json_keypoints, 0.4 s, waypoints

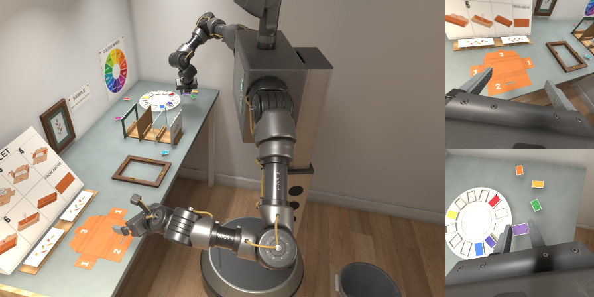R 342 -609 85, 8 -58 -81, -99 -14 0, 33. L 498 342 141, 61 -58 -54, -70 -72 -2, 110. Base. Camera 288 1065 961, -8 -79 -61, -100 8 3
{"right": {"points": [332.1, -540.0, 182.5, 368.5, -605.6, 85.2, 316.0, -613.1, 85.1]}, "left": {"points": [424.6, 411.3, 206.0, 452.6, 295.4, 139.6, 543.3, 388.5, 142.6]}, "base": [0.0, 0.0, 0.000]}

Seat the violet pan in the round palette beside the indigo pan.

{"right": {"points": [398.8, -548.2, 178.0, 411.6, -621.1, 80.6, 364.7, -614.2, 80.8]}, "left": {"points": [424.0, 411.3, 205.8, 452.0, 295.4, 139.4, 542.7, 388.5, 142.4]}}
